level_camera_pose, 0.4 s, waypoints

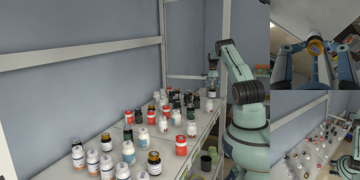R 612 476 1574, 0 100 -1, 40 1 92, 42, tips 0 -29 146, 26 15 146, -24 13 146. Base. Camera 601, -2 27 96, 100 8 0
R653619644500600499540501592042t500500500i500500500m500500500 B500500500

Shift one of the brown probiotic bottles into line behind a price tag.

R653622631500600500539500592027t500514495i481489492m516491493
